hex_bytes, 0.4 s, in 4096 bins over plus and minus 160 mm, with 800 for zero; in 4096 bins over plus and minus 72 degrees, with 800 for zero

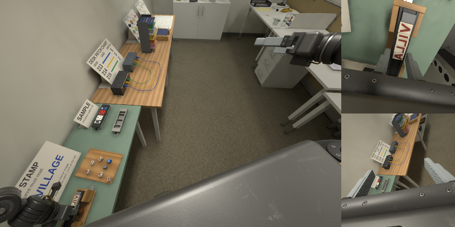R 314 204 419, -46 36 81, 87 37 33, 110. L -451 737 1, -1 100 0, 100 1 -7, 34. Camera 844, 0 80 60, 100 0 0

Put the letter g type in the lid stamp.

8007FF8018008008000008047FD748800800800B06
